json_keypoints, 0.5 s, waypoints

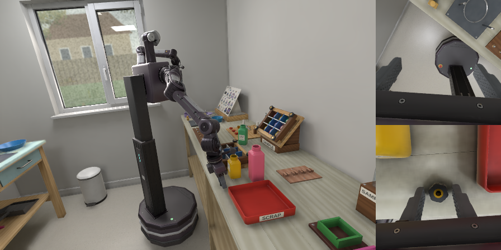R -80 -753 19, 18 -10 -98, -49 -87 0, 41. L 443 255 406, 0 0 -100, 0 -100 0, 110. Base. Camera -640 -1281 552, 57 76 -30, 78 -62 -10
{"right": {"points": [-101.7, -740.5, 136.0, -64.8, -726.0, 18.6, -94.7, -779.6, 18.7]}, "left": {"points": [443.2, 254.9, 526.2, 442.9, 190.1, 406.1, 442.9, 320.1, 406.3]}, "base": [0.0, 0.0, 0.000]}

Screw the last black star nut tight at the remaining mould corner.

{"right": {"points": [-102.2, -741.1, 136.0, -71.0, -736.5, 18.7, -89.2, -769.1, 18.5]}, "left": {"points": [443.1, 255.6, 526.2, 442.8, 190.7, 406.1, 442.7, 320.7, 406.3]}, "base": [-0.2, -0.1, -0.001]}
